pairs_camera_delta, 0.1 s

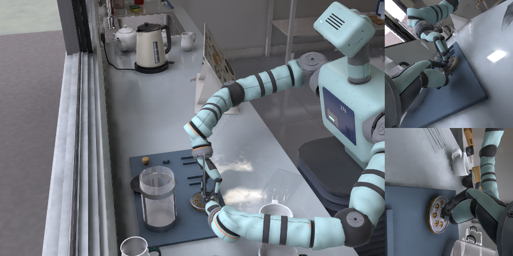R 41 206 1292, -30 93 21, 71 37 -60, 1, tips 14 32 104, 19 42 104, 6 50 105. L 60 273 1235, -5 63 77, 38 73 -57, 0, tips 28 -66 79, 24 -91 102, 5 -34 54. Base. Camera 889, -2 -85 -52

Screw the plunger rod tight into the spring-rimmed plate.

R: position x=+1 y=+0 z=-1 rotation rx=-0.2 ry=+20.3 rz=+12.7 grip=-1 thumb thumb_x=+0 thumb_y=+14 thumb_z=-5 index index_x=-1 index_y=-3 index_z=-1 middle middle_x=-1 middle_y=-9 middle_z=-5 | L: position x=+0 y=+4 z=+2 rotation rx=-0.8 ry=+0.2 rz=-0.2 thumb thumb_x=+0 thumb_y=-1 thumb_z=-1 index index_x=-1 index_y=+7 index_z=+2 middle middle_x=+0 middle_y=+0 middle_z=+0 | base forward=+0 left=+0 turn_left=+0.0
